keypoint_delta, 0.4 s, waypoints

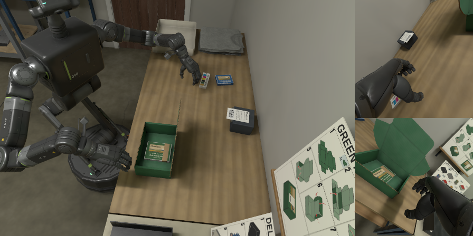R -197 853 445, 17 98 0, 98 -17 -1, 63, tips 15 8 124, 21 85 126, 4 85 125, -13 86 122, -27 88 109. L 99 911 998, 0 100 0, -81 0 59, 67, tips 15 -6 124, 21 -88 126, 4 -88 125, -12 -89 122, -27 -90 109. Base. Camera 1822, 3 78 62, 100 -4 0

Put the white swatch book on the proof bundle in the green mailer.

R501500500495501501503499500t500500500i500500500m500500500r500500500l500499500 L614519612482501476517501528t500500500i500500500m500500500r500500500l500500501 B500500500
